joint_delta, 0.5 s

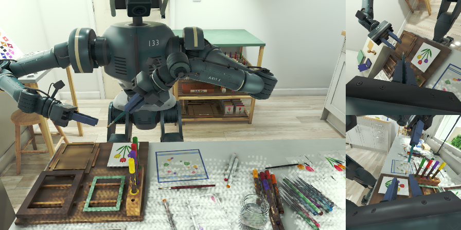R joints 8 78 -22 130 -45 44 -98, 323 -141 169, 8 94 -34, 91 7 40, 30. L joints 77 39 -66 120 106 -65 91, 350 -12 231, -12 -72 -69, -30 69 -66, 7. Torso joints 306. Base. Camera 1084 92 601, -88 4 -48, 4 100 0

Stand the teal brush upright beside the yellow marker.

R555399595396615628299500 L306589634508653691365494 T503 B500500500
